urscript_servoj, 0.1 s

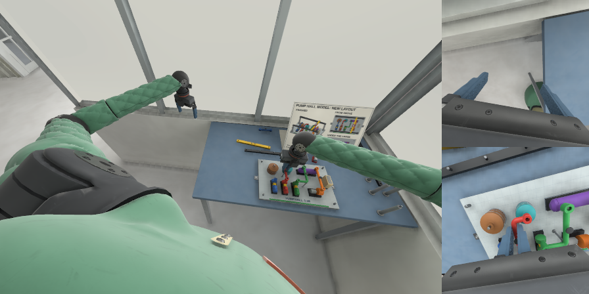R joints 73 36 -99 113 70 -78 57, 637 -52 85, -1 1 -100, 38 -93 -2, 9. L joints 19 68 -22 105 70 -94 22, 658 589 169, 0 0 -100, 0 -100 0, 110. Torso joints 800. Base. Camera 128 42 753, 54 31 -78, 50 -86 0
servoj([1.2726, 0.6288, -1.7199, 1.9650, 1.2174, -1.3544, 1.0014]) # right
rq_move(233) # right
servoj([0.3364, 1.1894, -0.3755, 1.8309, 1.2164, -1.6430, 0.3791]) # left
rq_move(0) # left
set_torso([0.800])
set_base([0.000, 0.000, 0.0000])

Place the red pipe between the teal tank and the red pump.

servoj([1.2678, 0.6279, -1.7219, 1.9603, 1.2117, -1.3501, 0.9997]) # right
rq_move(254) # right
set_base([0.000, 0.000, 0.0002])
